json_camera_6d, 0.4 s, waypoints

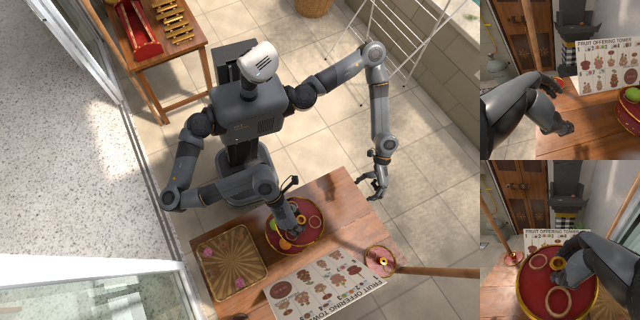R 211 213 931, 57 25 78, 10 92 -37, 27, tips 17 26 123, 26 70 125, 6 68 124, -14 43 57. L 536 129 1128, -47 58 67, -51 -79 34, 66, tips 17 -5 124, 27 -88 125, 6 -88 125, -13 -40 66. Base. Camera 1335, -3 -37 -93
{"right": {"position": [0.211, 0.213, 0.931], "rotation": [0.815, -0.289, -0.502, 0.101, 0.925, -0.367], "gripper": 0.027, "thumb": [0.017, 0.026, 0.123], "index": [0.026, 0.070, 0.125], "middle": [0.006, 0.068, 0.124], "ring": [-0.014, 0.043, 0.057]}, "left": {"position": [0.536, 0.129, 1.128], "rotation": [-0.724, 0.182, -0.665, -0.508, -0.792, 0.337], "gripper": 0.066, "thumb": [0.017, -0.005, 0.124], "index": [0.027, -0.088, 0.125], "middle": [0.006, -0.088, 0.125], "ring": [-0.013, -0.040, 0.066]}, "base": [0.000, 0.000, 0.000]}

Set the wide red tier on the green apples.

{"right": {"position": [0.215, 0.246, 1.009], "rotation": [0.813, -0.293, -0.504, 0.093, 0.919, -0.383], "gripper": 0.012, "thumb": [0.020, 0.050, 0.116], "index": [0.025, 0.056, 0.120], "middle": [0.006, 0.058, 0.120], "ring": [-0.013, 0.043, 0.057]}, "left": {"position": [0.537, 0.129, 1.129], "rotation": [-0.724, 0.181, -0.666, -0.508, -0.792, 0.337], "gripper": 0.066, "thumb": [0.016, -0.005, 0.123], "index": [0.028, -0.087, 0.125], "middle": [0.006, -0.088, 0.125], "ring": [-0.013, -0.040, 0.066]}, "base": [0.000, 0.000, -0.001]}
